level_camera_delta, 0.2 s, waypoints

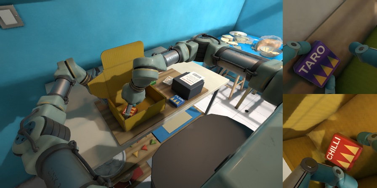R -76 436 407, -35 91 23, 76 42 -49, 75, tips 0 28 102, 47 27 146, -47 27 147. L -161 463 503, 52 82 25, 73 -58 36, 67, tips 0 41 147, 36 -21 147, -36 -21 147. Base. Camera 503, -2 67 74, 100 3 0

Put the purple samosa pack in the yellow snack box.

R509448499499497499501t500500501i500500500m500500500 L499499500500500500478t500493498i490505497m510506498 B500500500
